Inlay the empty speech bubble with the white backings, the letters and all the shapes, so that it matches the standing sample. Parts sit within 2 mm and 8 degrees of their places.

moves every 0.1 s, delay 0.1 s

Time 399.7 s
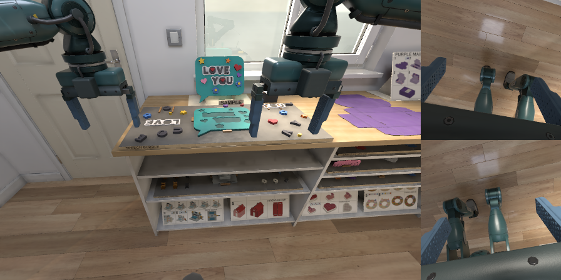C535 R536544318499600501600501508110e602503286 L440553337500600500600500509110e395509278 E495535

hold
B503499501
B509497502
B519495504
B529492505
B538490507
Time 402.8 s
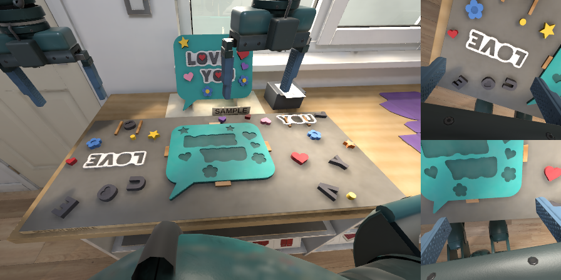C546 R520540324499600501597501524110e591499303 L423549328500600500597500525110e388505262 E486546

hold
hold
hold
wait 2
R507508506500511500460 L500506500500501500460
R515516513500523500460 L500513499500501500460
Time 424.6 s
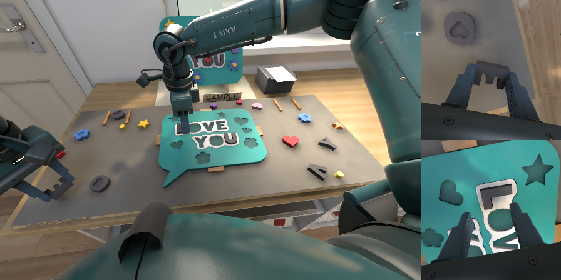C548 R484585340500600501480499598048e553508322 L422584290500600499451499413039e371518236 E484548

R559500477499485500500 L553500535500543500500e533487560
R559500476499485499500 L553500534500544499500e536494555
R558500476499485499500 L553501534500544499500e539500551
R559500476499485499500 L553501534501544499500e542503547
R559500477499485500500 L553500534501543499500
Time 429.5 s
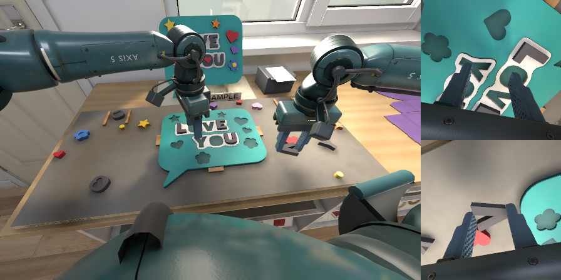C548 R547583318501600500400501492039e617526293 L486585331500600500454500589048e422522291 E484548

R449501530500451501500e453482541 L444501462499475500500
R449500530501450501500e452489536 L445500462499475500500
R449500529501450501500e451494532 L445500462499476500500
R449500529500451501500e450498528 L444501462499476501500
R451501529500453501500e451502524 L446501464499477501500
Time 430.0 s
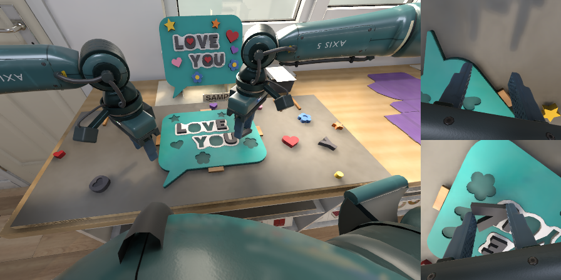C548 R520583334500600500445501417039e591517314 L457585311501600500421501561048e392519273 E484548

R457503526500458501500e457505518 L453501468499479500500
R466505520501467501500 L463501474499483500500
R478509513501478501500 L476503483499489501500
R489510508501488500500 L487503491499495501500
R497507504
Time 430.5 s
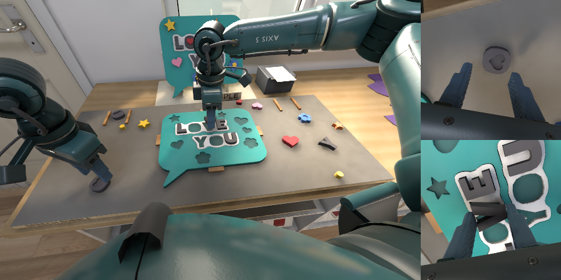C548 R500585345500600500508500400039e571519323 L435585297501600500405501531048e376521252 E484548

R500502502500499500500 L498501499
L500500500500500500500
hold
R500501500 L500503500
R501504500 L500510500
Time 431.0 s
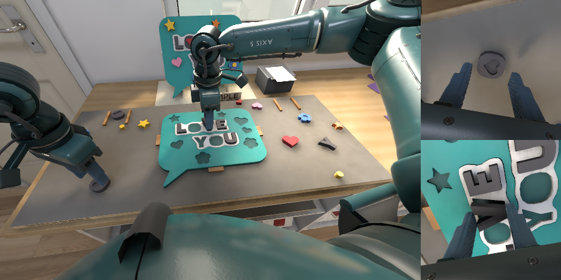C548 R499587346500600500513500401039e569520324 L434586296500600499405501530048e375521250 E484548

R501507500 L500515500e500502502
R501508500 L500514500
R501506500 L500511500
R500505500500500501500 L500508500
R500503500
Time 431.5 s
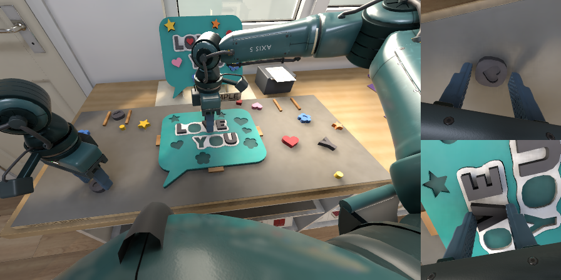C548 R499590346500600500512500401039e569521324 L434592296500600499405501530048e375523251 E484548

R500502500 L500501501
hold
hold
hold
R500500500
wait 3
R500500500500500500510 L500500500500500500485
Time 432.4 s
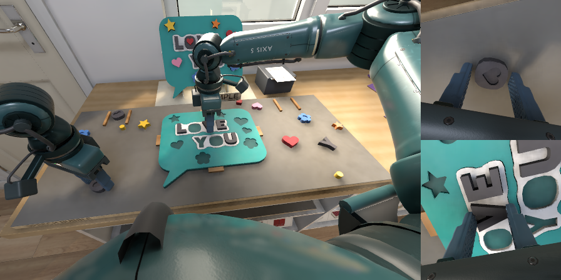C548 R499590346499600500512501401039e570522324 L434593296500600499405501530048e375523252 E484548

R500500500500500500505
hold
hold
R500498500 L500498500
R500492500 L500491500500500500492
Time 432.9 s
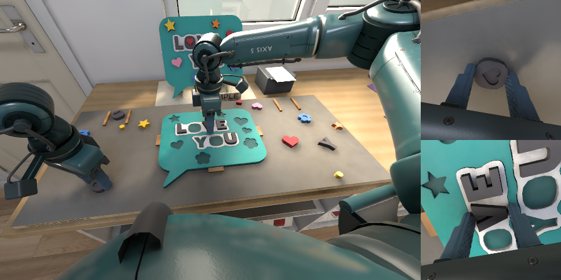C548 R499590346499600500512501401044e570522324 L434593296500600499405501530039e375523252 E484548

R503486499500499500504 L502483501500501500500
R515486497500497500500 L512478506500506500500
R531491494500495499500 L525479512500512500500
R548496491500493500500 L540487519500518500500
R559499488500490500500 L549495523500522500500
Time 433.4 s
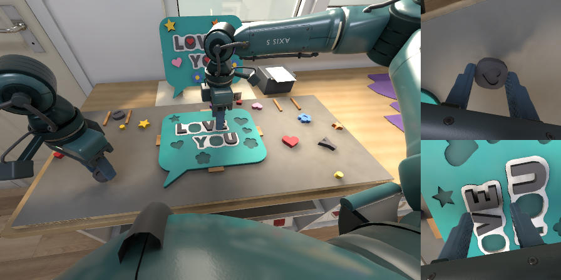C548 R508585344499600501518501402048e576520322 L441584299500600499409501541039e378519256 E484548

R564501486499489500500 L552500525500524500500e540495546
R564500486499489499500 L552500525500524500500e542496541
R564500486500489499500 L551500525500524499500e544500537
R564500487500489500500 L552500525500524499500
R564500487500489500500 L552500525501524499500
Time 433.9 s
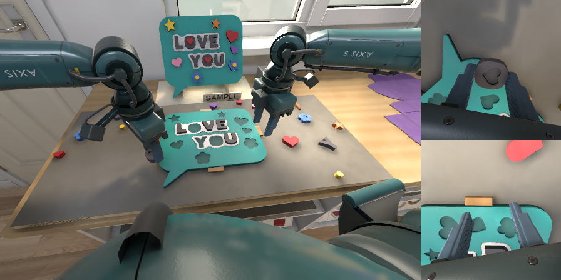C548 R541585337499600501536501407048e606525306 L468583312500600498435501576039e399517278 E484548

R564500487500490499500 L552500525501524500500
R564499487500490499500 L551500525501524500500
R562499488499489499500 L549501524501523500500
R555500490499490499500 L544504522501520499500
R546500492500492499500 L536508518501517499500
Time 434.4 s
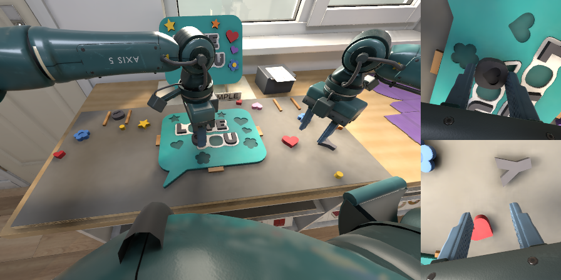C548 R574585330499600500554501416048e625537279 L495583325500600499472501596039e425521291 E484548

R531500494500495499500 L523511513501511500500
R518501496 L513511508501506500500
R507501499500499499500 L505507504500503500500
hold
hold
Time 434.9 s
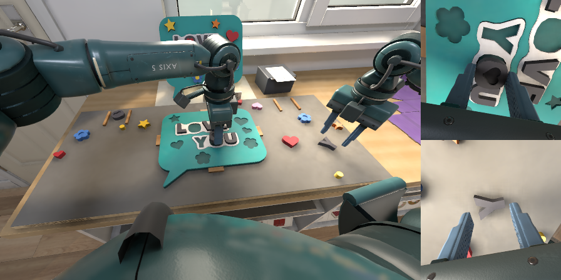C548 R586585327500600500559500419048e629542267 L504588330500600499488501599039e438526294 E484548

R500501500
R500507501 L500503500
R500513501 L500506500
R500515501e499504499 L500508500
R500512500 L500507500
R500508500 L500505499
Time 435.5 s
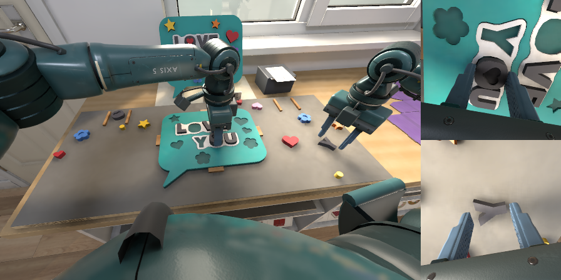C548 R586590328501600500559500419048e629542267 L504590330500600499487500599039e439527294 E484548

R500505499 L500504500
R500502500
L500502500
hold
hold
L500500500
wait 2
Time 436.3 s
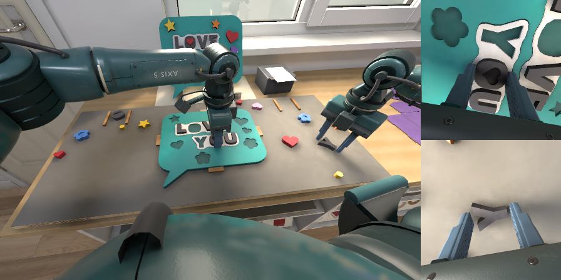C548 R586592328501600500559500419048e629543267 L504591330500600499487501599039e439528295 E484548

R500500500
R500500500500500500485 L500500500500500500510
L500500500500500500505
hold
hold
R500497500 L500497500
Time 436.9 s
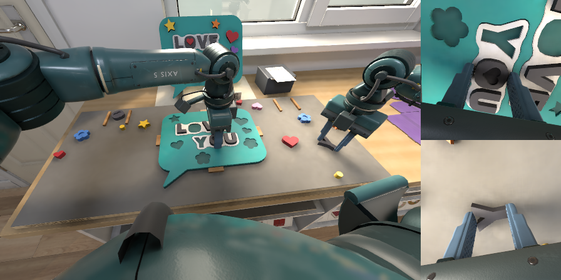C548 R586592328501600500559500419039e629543267 L504591330500600499487501599044e439528295 E484548

R500489500500500500493 L500490500
R494482500500501500500 L494484502500500500504
R481479500500503500500 L482484507500497500500
R463483501500506500500 L467489513500493500500
R446491501500509500500 L451495518500489500500
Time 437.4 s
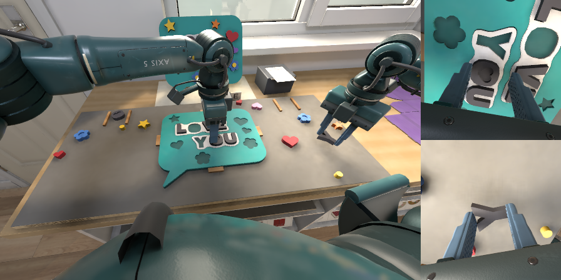C548 R581585328500600501557500417039e628541269 L499586332500600500484500599048e436525294 E484548

R436498500500510500500 L442499521500488500500
R432500500499510501500e472471552 L438501522500487500500
R432501501499511501500e465470553 L439500522500487500500
R432500502500511501500 L439500523500487500500
R432501501500511501500 L439500523500487500500
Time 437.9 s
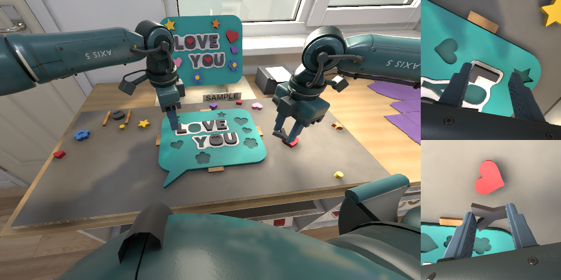C548 R547583329501600500540500409039e616528294 L469585343501600500463501593048e418525290 E484548

R432501501501511501500 L438500522500487500500
R431500501501511501500 L439500522500487501500
R431500501500511501500e437486535 L439500522500487501500
R434501502500511501500e437486527 L442500521500488500500
R442501502500510501500e443493520 L449500518501489500500
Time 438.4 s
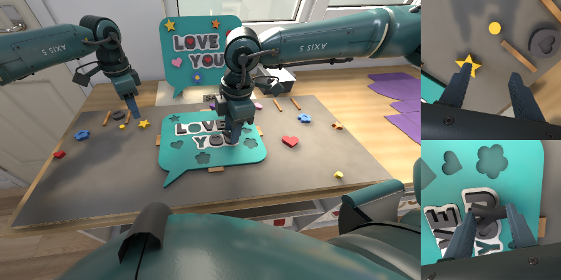C548 R511583329500600500522500402039e587519317 L437585355500600499442501581048e408527286 E484548

R454503502501507501500e456498513 L460501515501492501500
R470508502501505501500 L474503510500495501500
R484511502 L486504505500497500500
R494507501
L499500501
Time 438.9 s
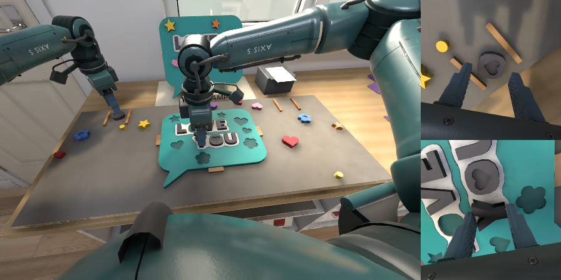C548 R493587330500600501512501401039e567517324 L421586360501600500433501574048e408530286 E484548

R500500500
hold
hold
R501503500 L501507500
R502506500 L501514500
R501507501 L501517500
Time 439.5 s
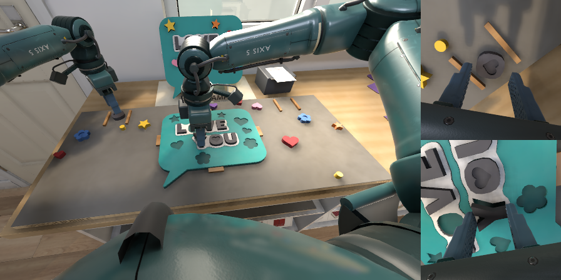C548 R493587330499600501512501401039e566518324 L421587361500600500433500574048e408530286 E484548

R500506501 L500513500
R500505500 L500509500
R500505500 L500505500
hold
hold
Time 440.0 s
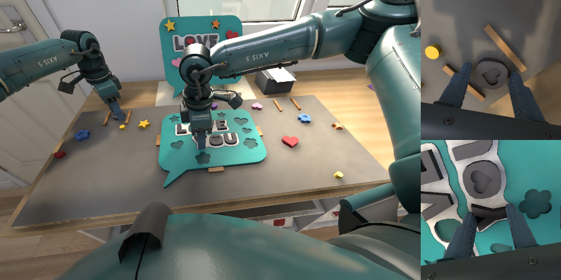C548 R493590330499600501512501401039e566519324 L421593360500600500433500574048e408533287 E484548

hold
R500500500
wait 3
R500500500500500500510 L500500500500500500485
R500500500500500500505
hold
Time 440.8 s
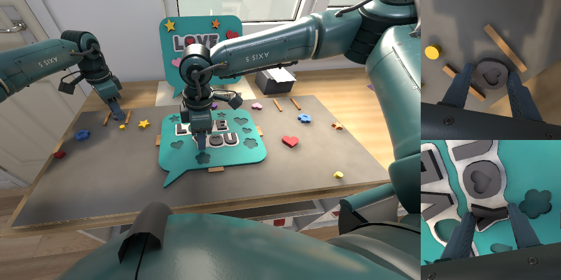C548 R493590330499600501512501401048e566519324 L421593360500600500433500574040e408533287 E484548

hold
R500497500 L500497500
R500490500 L500489500500500500492
R504485500500499501503 L505481499500501500500
R516487501500497500500 L517477496500505500500
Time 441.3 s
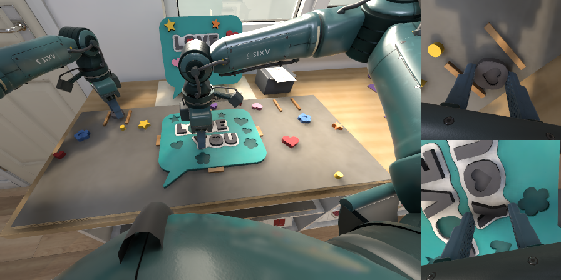C548 R494588330499600501512501401044e567519324 L421590360500600500433500574039e408532286 E484548

R531493501500494500500 L532480492500508500500
R544498501500490500500 L546488488500512501500
R553499501500488500500 L554496486499514500500
R556500501500487499500 L558499486499515500500
R556500501500487499500e550507473 L558500485500515500500
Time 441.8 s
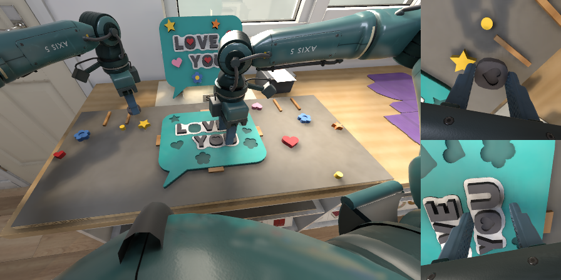C548 R514585331499600501528502404047e584519319 L442583355500600500448500586039e410527287 E484548

R556500501499487499500e549508469 L558500485500515500500
R556500501499487500500 L557500485500515499500
R556500501500487499500 L558500486500515499500
R553500501500488499500 L555502486500514500500
R546500501500490499500 L549505487500512500500
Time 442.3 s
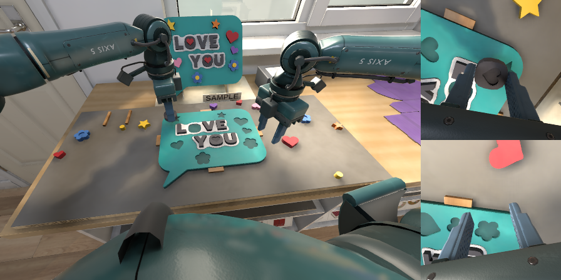C548 R544585331499600501549501413047e610526302 L473583347500600500474500597039e421526291 E484548

R537500502500492499500 L538509490500510499500
R524500501500494499500 L525511494500506499500
R513500501 L513510497500503500500
R505500500500499500500 L504506499
hold
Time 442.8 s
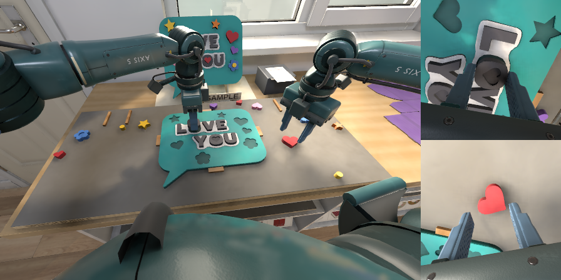C548 R558585331500600501558500419047e620532289 L488588343500600500486500599039e431528294 E484548

R499500500
L500500500
hold
hold
R500506500 L500503500
R500513501 L500506500500500499500
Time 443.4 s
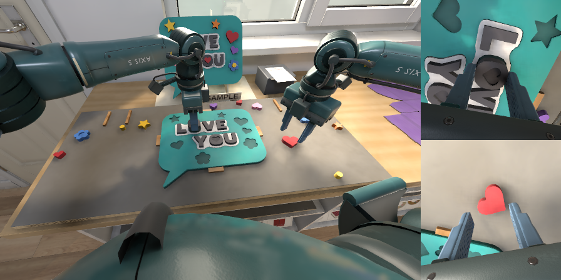C548 R558585331500600501559501419047e620532289 L488588343500600500486500599039e431528294 E484548

R500516500 L500508500
R500513500 L500507501
R500509500 L500505501
R500506500 L500504500
L500503500
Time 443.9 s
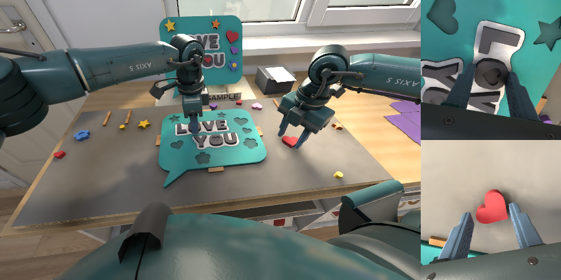C548 R558591331500600500558500419047e620533289 L488591344501600500486500599039e431530294 E484548

hold
hold
L500500500
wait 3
R500500500500500500485 L500500500500500500510
L500500500500500500505
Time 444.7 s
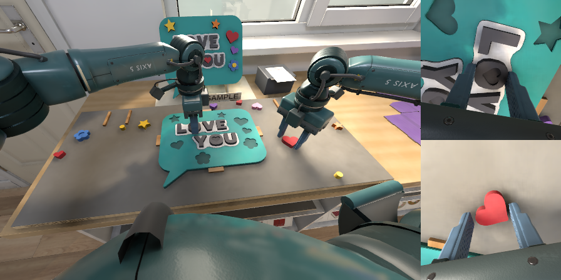C548 R558592331500600501558500419047e620533289 L488592344501600500486500599039e431530294 E484548

hold
hold
R500498500 L500498500
R500491500500500500493 L500491500
R499484501500500500504 L497485499500500500503
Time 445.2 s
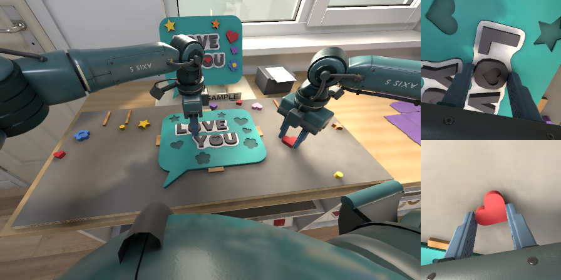C548 R558592331500600501558500419038e620533289 L488591344501600500486500599044e431530294 E484548

R494483504 L485484498
R488486508 L469488497500502500500
R481490512 L452493497500503500500
R477493514 L442498496500503500500
R475496516 L438500495499503500500
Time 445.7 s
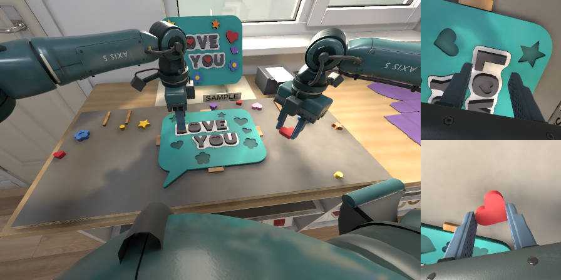C548 R553585334500600500558500419038e617530294 L476585342501600500489500599047e420527291 E484548

R474499516500501500500 L437500494499504500500
R475500516 L437500494500504501500
R475500515 L437501494500504501500
R475500515e477491519 L438500495500504500500
R475500516 L438500495499503500500
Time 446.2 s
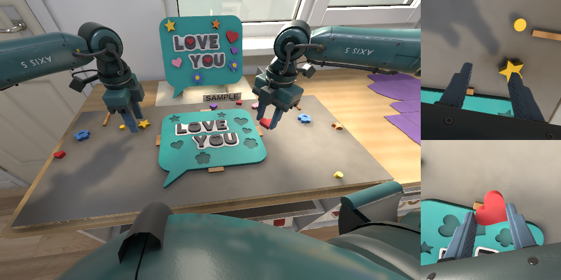C548 R540584342500600500558500418038e605526306 L443585340501600500495500600047e397528279 E484548

R475500516501501500500 L438500494499503501500
R476502515 L439500494500504501500
R479505514 L446500495500503500500
R482509511 L455501496500502500500e487499484
R488510508 L471503498
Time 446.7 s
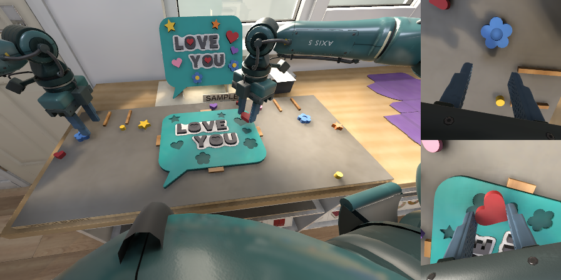C548 R528585350500600501557500418038e593524315 L411585337501600500502500600047e384529267 E484548

R494508504 L483503499500501501500
L493503499
hold
R500500500 L500500500500500500500
hold
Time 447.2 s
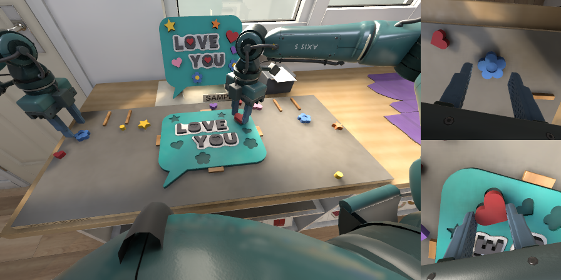C548 R524588353500600501557501418038e589525317 L402586336500600500503500600047e382529264 E484548

hold
R500502500
R500504499
R500506499
R500506500
R501505500
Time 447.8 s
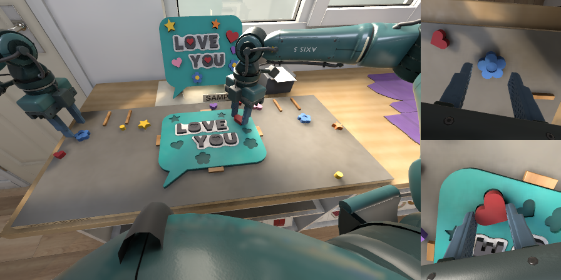C548 R524589352500600501557501418038e589525317 L402586336500600500503500600047e382529264 E484548

R500504500
hold
hold
R500501500500499500510
R500501500500499500505
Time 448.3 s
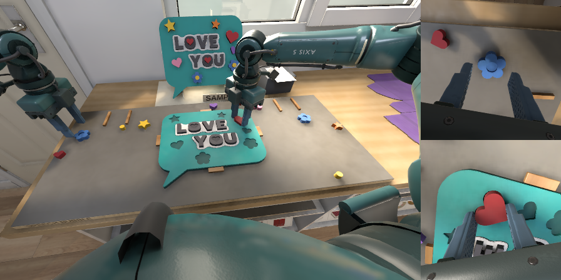C548 R524590353500600501557500418039e589526318 L402586336500600500503500600047e382529264 E484548

R500501500500500500500
R500495501
R500486501500500500485
R501483508500501500500
R503488518500503500500
